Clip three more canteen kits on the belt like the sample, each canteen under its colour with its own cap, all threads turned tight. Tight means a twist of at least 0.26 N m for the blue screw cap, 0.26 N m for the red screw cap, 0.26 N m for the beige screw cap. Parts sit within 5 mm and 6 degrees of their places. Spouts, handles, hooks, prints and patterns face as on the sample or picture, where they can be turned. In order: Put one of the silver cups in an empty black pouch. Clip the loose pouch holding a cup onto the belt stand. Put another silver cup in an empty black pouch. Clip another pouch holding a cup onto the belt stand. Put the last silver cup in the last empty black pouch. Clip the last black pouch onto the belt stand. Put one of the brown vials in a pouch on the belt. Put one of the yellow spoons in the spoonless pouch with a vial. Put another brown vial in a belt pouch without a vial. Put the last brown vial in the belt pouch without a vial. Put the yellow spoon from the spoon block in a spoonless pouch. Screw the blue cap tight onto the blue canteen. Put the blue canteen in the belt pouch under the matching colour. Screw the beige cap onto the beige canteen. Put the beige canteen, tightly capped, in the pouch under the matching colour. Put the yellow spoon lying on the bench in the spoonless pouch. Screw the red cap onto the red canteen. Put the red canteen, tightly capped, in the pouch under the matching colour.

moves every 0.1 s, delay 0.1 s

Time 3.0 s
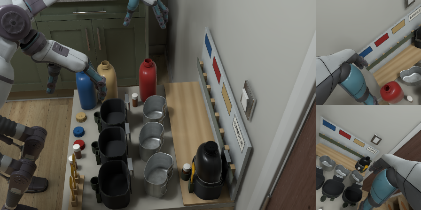C545 R445664432500600500600500497119t521486652i530630654m506630655e365678358 L488682550500600499400500503119t522514652i530370654m506370654e422674648

hold
L500501500
R500501500
Re496497499 Le499497501
Re494494498 Le498494502
R500500500e493492498 L500500500e497492503
Re492492497 Le497492503
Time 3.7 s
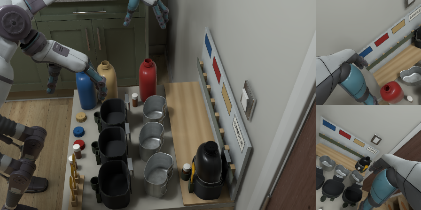C545 R445664432500600500600500497119t521486652i530630654m506630655e364677357 L488682550500600499400500503119t522514652i530370654m506370654e422673649

Re491491497 L500502500e497492503
Re490489497 Le496490504
Re491490497 Le497491504
R500501500e490488497 Le496489504
Re489487497 Le496488504
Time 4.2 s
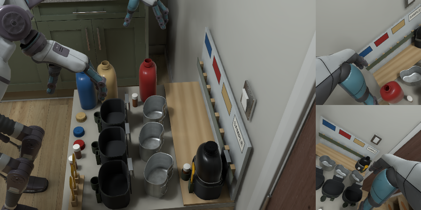C545 R445664432500600500600500497119t521486652i530630654m506630655e360672356 L488682550500600499400500503119t522514652i530370654m506370654e420668650

Re490488497 Le496489504
Re490487497 Le496488504
Re489485497 L500500500e496486504
Re488484497 Le495486504
R499500500e489484498 Le495486504
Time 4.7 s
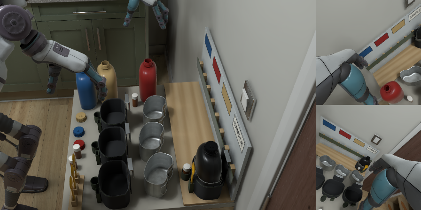C545 R445665432500600500600500497119t521486652i530630654m506630655e355666354 L489682550500600499400500503119t522514652i530370654m506370654e418662652

Re490486498 Le496487503
Re491488498 Le496490502
R501499500e494490499 L500499500e498491503
Re495492499 Le498493502
R500498500
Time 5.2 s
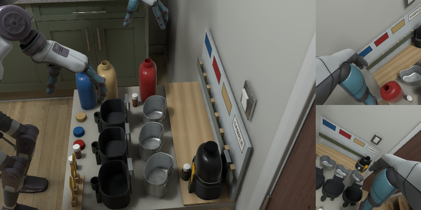C545 R445664432500600500600500497119t521486652i530630654m506630655e350659353 L488682550500600499400500503119t522514652i530370654m506370654e416656653

Re496496499 L500500500e499496501
Le499498501
hold
hold
hold
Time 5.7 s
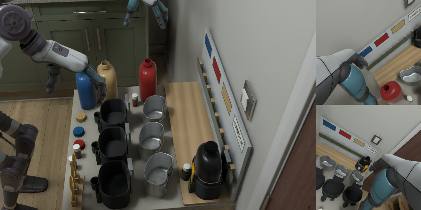C545 R445664432500600500600500497119t521486652i530630654m506630655e349657353 L488682550500600499400500503119t522514652i530370654m506370654e416654653

hold
L500507495500503499500t500499500i500501500m500501500
L500516490500505499500t500496501i500504501m500504500
L500528483500508498500t500493501i500507501m500508500
L501535477499511497500t500491501i500509501m500510500
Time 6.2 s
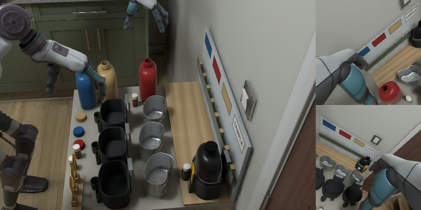C545 R445664432500600500600500497119t521486652i530630654m506630655e349657353 L489686547501600499400501507117t522511653i530374654m506373654e416656653

L501542473499513496500t500490500i500509500m500510500e506520495
L501545472499514496500t500490500i500509500m500510500
L500546471499514496500t500490500i500510500m500510500
L500546471498514496500t500490500i500510500m500511500
L501546470498514496500t500489500i500510500m500511500e506526493
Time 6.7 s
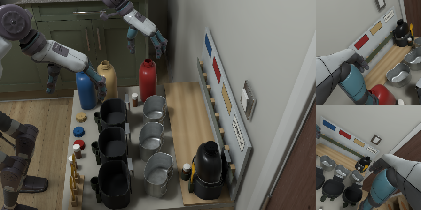C545 R445664432500600500600500497119t521486652i530630654m506630655e349657353 L490707533507600498405507529084t522495653i530390655m506389654e420667650

L502547471497514496500t500489500i500510500m500511500e505525492
L501546471497514496500t500490500i500511500m500511500
L501547472497514497500t500490500i500511500m500511500
L501544477498512497500t500491500i500511500m500510500
L501540483498509498500t500491500i500510500m500510500e502522493
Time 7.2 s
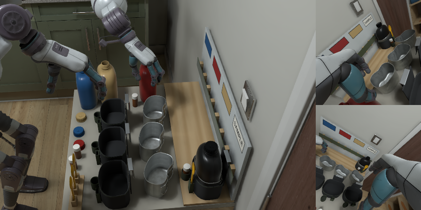C545 R445664432500600500600500497119t521486652i530630654m506630655e349657353 L491730519512599492415514551050t522478653i530407655m506408655e423680646

L500531490t500491500m500510500e501515496
L501521496499502499500t500490500i500507500m500505500
L500512499t500496500i500506500m500505500
Lt500493498i500508498m500504499
Lt499500500i500502500m500501500
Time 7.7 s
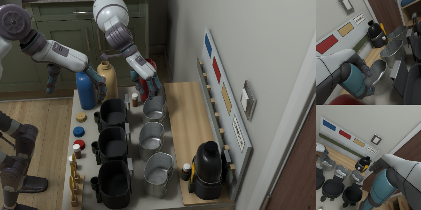C545 R445664432500600500600500497119t521486652i530630654m506630655e349657353 L492742515513599491419516556026t522467653i530420655m506419655e424688643

Lt499498500m500501500
Lt501491498i500506498m500503499
L501504500t500499500i500499500m499500500
L502512501m500499501
L502519501t499502501i500500501m500502501
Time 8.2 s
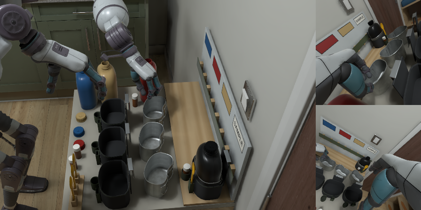C545 R445664432500600500600500497119t521486652i530630654m506630655e349657353 L492743515513599490419516556018t522461652i530423654m506421654e423688643

L501521501t500497501i500505500m500505500
L501515501500501500500m500506500
L500508500t500495500i500505500m500506500
L500501500500500500500t500495500i500505500m500505500
L500500500t500495500i500505500m500506500
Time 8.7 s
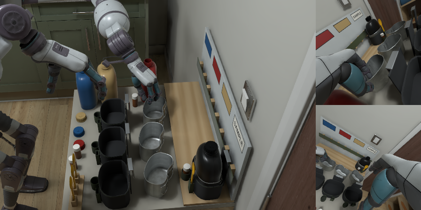C545 R445664432500600500600500497119t521486652i530630654m506630655e349657353 L493750516513599490419516557010t522458653i530428655m506428655e423692643

Lt500495500i500505500m500506500
Lt500495500i500505500m500505500
Lt500497499i500502499m500502499
L500500500t501489496i500506497m500503497
Lt502482493i500510495m501506496
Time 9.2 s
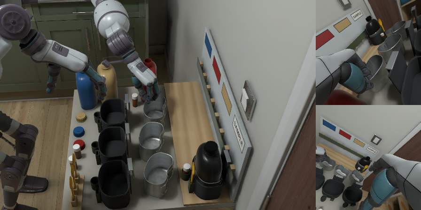C545 R445664432500600500600500497119t521486652i530630654m506630655e349657353 L493750516513599491419516556001t522454654i530433655m506433655e423692643

Lt502480492i500512495m501507496
Li499512495
Lt501484494i499510496m500507497
Lt500488496i499508497m500505498
L500499500
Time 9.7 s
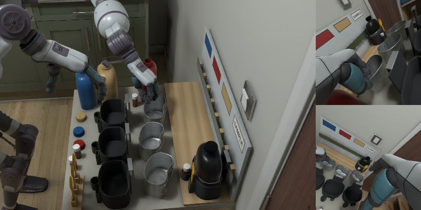C545 R445664432500600500600500497119t521486652i530630654m506630655e349657353 L493750516513599491419516556000t522452653i530433654m506433654e423693643

L500497500498500498500t501487496
L499494501496500495500
L499493502495500493500e491506511
L498491502494500492500e490506511
L497488500494500492500
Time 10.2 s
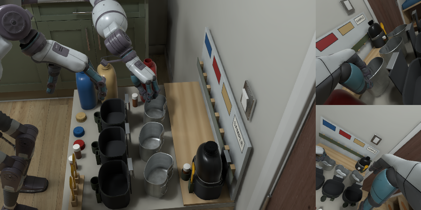C545 R445664432500600500600500497119t521486652i530630654m506630655e349657353 L493748516520597486420524555000t522452653i529433654m506433655e421694645

L495483500494499493500t501486495i500510496m500506497
L492472499496499495500t501484495i500511496m500507497
L488461499498498497500t501482493i500512495m501508496e500486505
L486449498500498499500t501481493i499513495e504475503
L483445498500497500500i499513495e505472501
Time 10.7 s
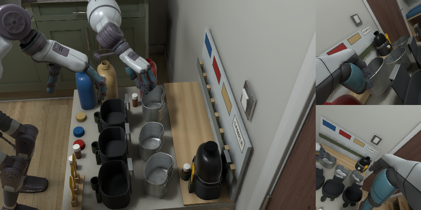C545 R445664432500600500600500497119t521486652i530630654m506630655e349657353 L489734515529594480422535552000t522452653i530433654m506433655e417694649

L482442497500497500500e505472500
L480444497500497500500e506470497
L474448496501496500500
L465455495500494500500
L454468493500492501500e510482487
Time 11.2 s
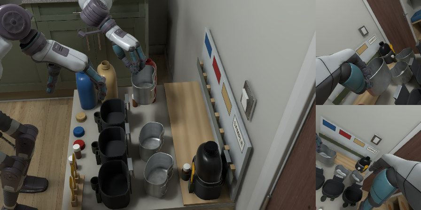C545 R445664432500600500600500497119t521486652i530630654m506630655e349657353 L478707514530594482419535547000t522452653i529433654m506433655e420680649

L447480492500490501500e513485483
L443494491501490500500e517491476
L444505491501490500500e519498471
L456526493501492500500e516512474
L472541495501495500500e510523481
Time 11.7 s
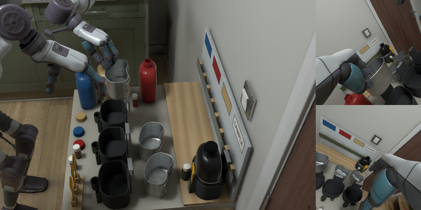C545 R445664432500600500600500497119t521486652i530630654m506630655e349657353 L452702509532594487412535533000t522452653i529433654m506433655e427675641

L486552498501498501500e503531491
L495549499e498531498
L500538500e496524501
L500527500e496517502
L500513500
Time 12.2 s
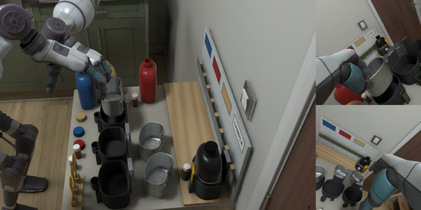C545 R445664432500600500600500497119t521486652i530630654m506630655e349657353 L448724508532594489411534531000t522452653i529433654m506433655e428687636

hold
hold
hold
L500506501499502500500
L500514501498503500500
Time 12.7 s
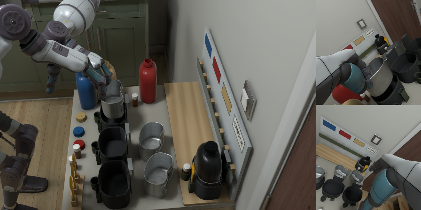C545 R445664432500600500600500497119t521486652i530630654m506630655e349657353 L448726508532594489411534531000t522452653i529433654m506433655e428690636

L500519501498503500500
L500518500e495510505
L500524500e496511502
L500529499
L499533500
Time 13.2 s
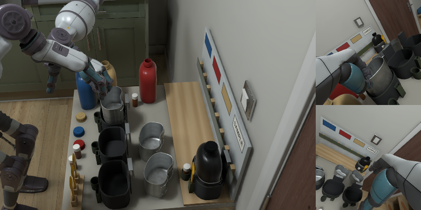C545 R445664432500600500600500497119t521486652i530630654m506630655e349657353 L448737508531594486412534533000t522452653i529433654m506433655e425695639

L499531500
L499525500e495514500
L498518500
L499508500
L499504500
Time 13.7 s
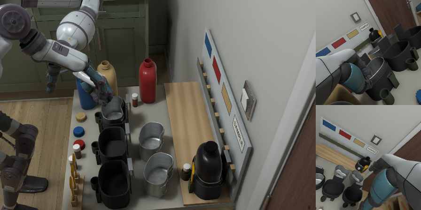C545 R445664432500600500600500497119t521486652i530630654m506630655e349657353 L447749508531594486412534533000t522452653i529433654m506433655e422703640

hold
hold
L500501500t501487495i500510496m500506497
L500500500t500496499i500503499m500502499
Lt500501500i500499500m500499500
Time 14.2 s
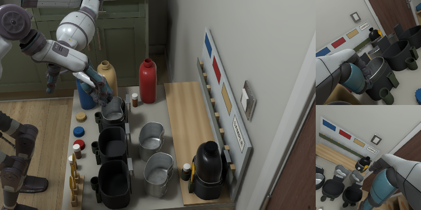C545 R445664432500600500600500497119t521486652i530630654m506630655e349657353 L447749508531594486412534533000t522452652i529433655m506432655e422704639

hold
Lt500501500
Lt500501500i500500499m500500499
Lt500504500i500498499m500497499
Lt500508500i500492499m500492499
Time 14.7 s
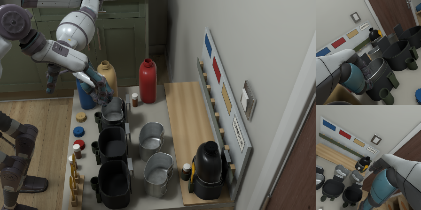C545 R445664432500600500600500497119t521486652i530630654m506630655e349657353 L447749508531594486412534533002t522453652i529430654m506430655e422704640

Lt500513501i500490500m500490500
Li500493501m500494501
Lt500503501i500498501
Lt500498500
hold
L500500499500498500500t500502500i500497500m500497500
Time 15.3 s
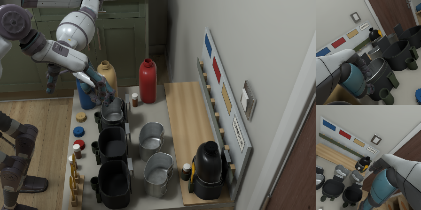C545 R445664432500600500600500497119t521486652i530630654m506630655e349657353 L447749508531594486412534533022t522464654i529421655m506421655e422704640

L500500498500495500500
L499500495500492500500
L498500494501490500500e512509474
L498500493501488500500e514509469
L499499492501488499500
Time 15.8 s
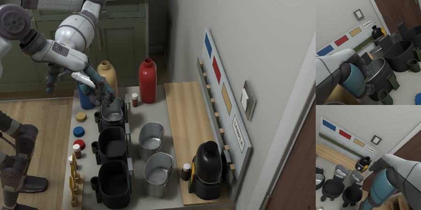C545 R445664432500600500600500497119t521486652i530630654m506630655e349657353 L447749507532594489409534525027t521466653i529418655m506418655e425707634

L499500491501488499500
L499500490501488500500
L499500489501487500500
L500500488501487500500e509511462
L499502487501488499500e508510464
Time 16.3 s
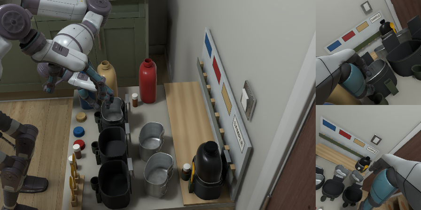C545 R445664432500600500600500497119t521486652i530630654m506630655e349657353 L447749503534594497406534506027t521466653i529418655m506418655e430713618

L499505487500489499500e513493464
L498511490501492498500t500495500i500504500m500504500e516480470
L500513495501495497500t500494500i500506500m500506500e513478479
L499513499t500494500i500506500m500506500e506489489
L499511501t500495500i500506500m500506500e501498495
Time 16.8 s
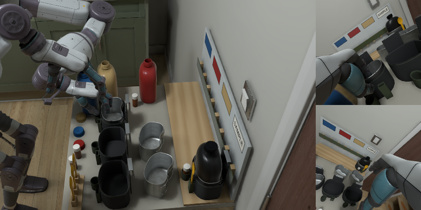C545 R445664432500600500600500497119t521486652i530630654m506630655e349657353 L447752498537593503408537491020t522462654i529422655m506422655e437709602

L500509501501500501500t500495500i500506500m500506500
Lt500495500i500506500m500506500
Lt500500499i500507499m500506499
Li500507499m500506499
Lt500495499i500502499m500501499
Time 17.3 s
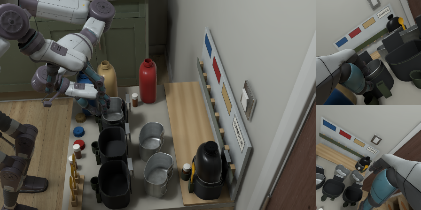C545 R444664433501600500600499497119t521486652i530630654m506630655e349657353 L446753498538592503408538490005t522457654i529431655m506431655e437708601

Lt501488497i500503498m500500499
Lt501482495i500506497m500502498
Lt501481494i500510496m500505497
Lt501483494m500506497
hold
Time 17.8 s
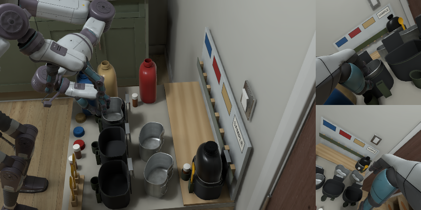C545 R444664432501600500600499497119t521486652i530630654m506630655e349657353 L446753498538593503408538490001t522453653i530432654m506431654e437708601

Lt501484495i499511496
L501505501
L501498501e505487498
L504489501e508474497
L513476501e508468501
L521468501e505471507
L529463503e503473512
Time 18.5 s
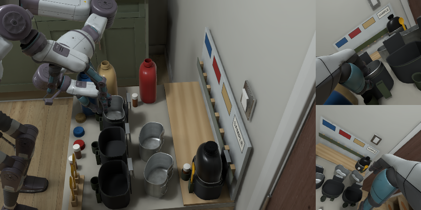C545 R446664432500600500600500497119t521486652i530630654m506630655e349657353 L449749498537593504408537490001t522453653i529432654m506431654e439700601

L536459503e503470516
L543462503e501472516
L548468503e500475516
L552476504e498481515
L554483504e498485513
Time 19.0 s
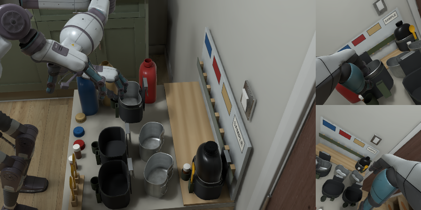C545 R445664432500600500600500497119t521486652i530630654m506630655e349657353 L467731500536593504407536490001t522453653i529432654m506431654e440687608

L556491504499500499500e498489511
L557498504e499493506
L558500504e499496504
L559500504e499498503
L558500504e500499499
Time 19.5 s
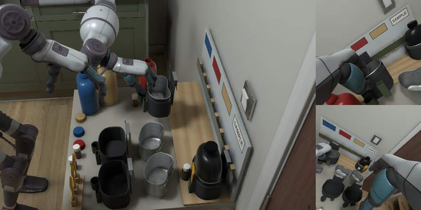C545 R445664432500600500600500497119t521486652i530630654m506630655e349657353 L495726503536593504407536490001t522453653i529432654m506431654e440681613

L556503504e501500496
L544515503e501507495
L532525502e500513495
L521527501e500515495
L517518501e500509496
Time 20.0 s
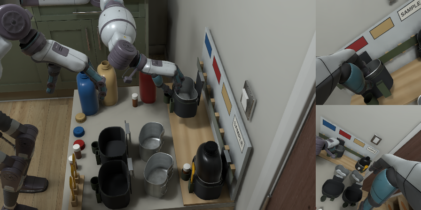C545 R445664432500600500600500497119t521486652i530630654m506630655e349657353 L519731505536593504407536490001t522453653i529432654m506431654e440683611

L509509501
hold
L499500500
hold
L500501500500499499500
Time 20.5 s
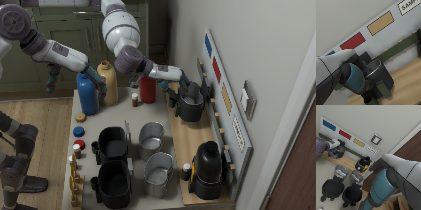C545 R445664432500600500600500497119t521486652i530630654m506630655e349657353 L524735506537593503408537490001t522453653i529432654m506431654e440685610

hold
L500500500
L503499500500501499500
L510500500499503498500
L512504500499503497500
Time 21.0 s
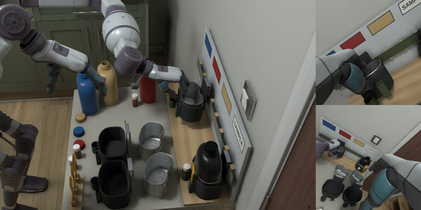C545 R445664432500600500600500497119t521486652i530630654m506630655e349657353 L524735506537593503408537489001t522453653i529432654m506431654e440685610

L508509500499502498500
L502513500
L500517500e499507500
L498520500e499509499
L498523500e499510498
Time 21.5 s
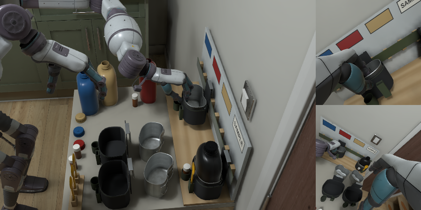C545 R445664432500600500600500497119t521486652i530630654m506630655e349657353 L528740506539592501408539491001t522453653i529432654m506431654e439689610

L497522500
L497517500
L496510499
hold
hold
